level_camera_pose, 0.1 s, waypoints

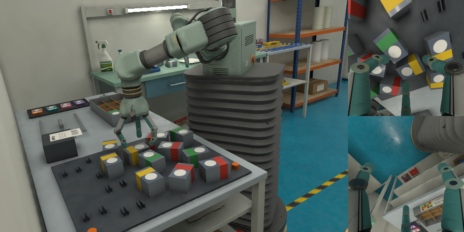R 16 278 1668, 0 100 0, -55 0 -83, 142, tips 0 -82 147, 71 41 147, -71 41 147. L -146 378 842, 0 100 0, -83 0 -56, 81, tips 0 48 146, 42 -24 146, -42 -24 146. Base. Camera 478, -3 34 94, 100 8 0
R504570667500600500445500417142t500500500i500500500m500500500 L463595461500600500417500444081t500500500i500500500m500500500 B500500500

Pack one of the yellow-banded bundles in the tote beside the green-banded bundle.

R504570667500600500446500416142 L473595439500600500415500447081t500499500
